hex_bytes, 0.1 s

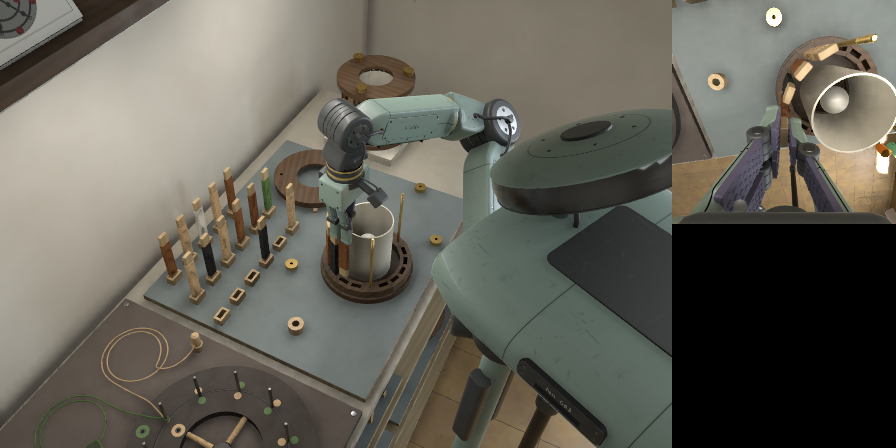R 13 852 808, 0 100 0, 61 0 79, 7. Base. Camera 1916, 0 72 70, 100 0 0

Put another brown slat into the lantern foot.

80080281E800800800FFD800800800
